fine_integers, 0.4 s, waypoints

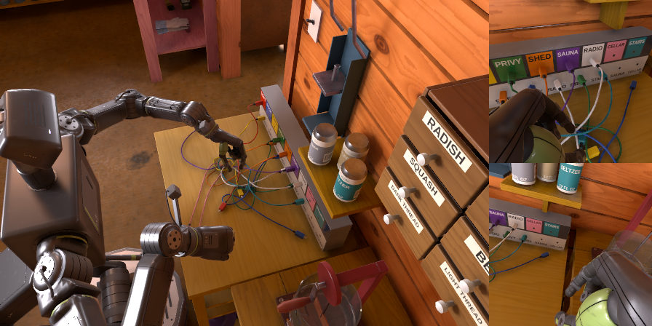R 395 -216 254, 9 37 -93, 97 -24 0, 12, tips 15 28 125, 15 65 125, 6 44 74, -10 41 66, -22 39 59. L 529 103 103, -2 -59 -81, -100 3 0, 12, tips 15 -27 124, 15 -66 125, 6 -43 74, -10 -40 66, -21 -40 59. Base. Camera 319 -666 1125, 19 59 -78, 96 -29 1
39506,-21591,25403,-22560,-17732,-4398,1172,1515,2784,12455,1524,6514,12524,604,4397,7426,-1007,4051,6598,-2168,3940,5930,52859,10317,10301,18344,-18818,5927,1219,1513,-2744,12439,1490,-6601,12507,638,-4326,7398,-1011,-3987,6595,-2116,-3956,5919,0,0,0

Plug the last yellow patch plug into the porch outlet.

39495,-21361,25457,-22580,-17751,-4374,1186,1492,2731,12453,1447,6609,12533,597,4386,7423,-1008,4050,6606,-2143,3943,5939,52857,10536,10280,18334,-18810,5960,1194,1498,-2692,12437,1443,-6599,12495,629,-4325,7407,-1019,-3981,6596,-2153,-3966,5874,0,-1852,-16
